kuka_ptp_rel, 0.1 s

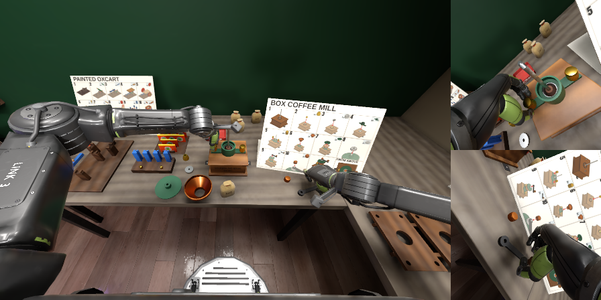R joints 89 81 -118 127 -152 50 -132, 409 -349 29, 10 -30 -95, 94 33 0, 16, tips 18 25 107, 17 68 108, 6 44 74, -10 40 66, -21 39 60. L joints 95 25 -103 98 56 -68 79, 546 49 116, 0 1 -100, -100 8 0, 26, tips 14 -25 124, 24 -68 125, 6 -66 125, -10 -43 56, -22 -42 51. Torso joints 370. Base. Head 0 47. Camera 102 -1 559, 69 0 -73, 0 -100 0

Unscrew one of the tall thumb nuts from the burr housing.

R: PTP_REL {A1 -0.14, A2 -0.07, A3 -0.07, A4 -0.13, A5 -0.21, A6 -0.14, A7 0.17}
R: GRIP(15.9)
L: PTP_REL {A1 0.09, A2 1.52, A3 -0.53, A4 -1.21, A5 4.93, A6 6.34, A7 -12.31}
L: GRIP(16.4)
SET_torso({t1 1.0})
